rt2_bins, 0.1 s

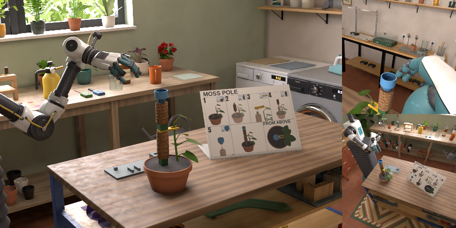R 516 -388 1274, 56 -32 -76, 3 -91 41, 75, tips 15 2 124, 24 91 126, 7 92 125, -10 40 66, -21 39 59. Base. Camera -529 -1811 1636, 63 73 -28, 75 -66 -2

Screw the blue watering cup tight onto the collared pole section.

1 128 128 128 128 128 128 56 128 128 128 128 128 128 128 128 128 128 128 128 128 128 128 128 128 128
